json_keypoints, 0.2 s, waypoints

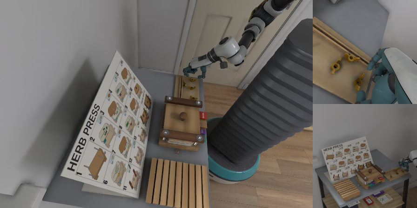R 236 -399 35, 0 0 -100, 60 -80 0, 29, tips 17 17 107, 16 77 108, 7 43 74, -10 41 66, -22 39 59. Base. Camera 841 -141 608, -46 -37 -80, -70 71 8
{"arm": {"points": [235.7, -399.4, 154.6, 221.7, -379.4, 34.6, 250.6, -418.4, 34.5], "thumb": [16.5, 16.9, 106.6], "index": [16.4, 77.4, 108.0], "middle": [6.7, 43.4, 74.1], "ring": [-10.1, 40.8, 65.7], "little": [-21.7, 39.0, 59.0]}, "base": [0.0, 0.0, 0.000]}

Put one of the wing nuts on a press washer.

{"arm": {"points": [237.8, -399.7, 154.4, 223.7, -379.7, 34.4, 252.6, -418.6, 34.4], "thumb": [16.5, 16.8, 106.6], "index": [16.4, 77.5, 108.1], "middle": [6.7, 43.4, 74.2], "ring": [-10.2, 40.7, 65.8], "little": [-21.4, 39.0, 59.1]}, "base": [-0.2, -0.1, 0.000]}
